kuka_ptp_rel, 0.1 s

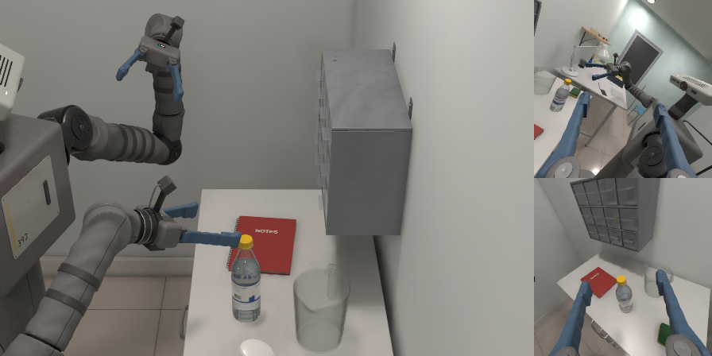R joints 76 40 -53 124 -127 68 3, 516 21 304, 47 78 -42, 87 -49 5, 124. L joints 24 49 58 128 -76 113 -13, 237 322 417, 32 -95 -7, -86 -32 41, 124. Camera 1057 -1163 1299, -28 78 -56, 94 34 0

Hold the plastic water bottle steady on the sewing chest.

R: PTP_REL {A1 -1.57, A2 0.41, A3 -2.90, A4 -0.55, A5 -0.02, A6 -2.82, A7 -0.55}
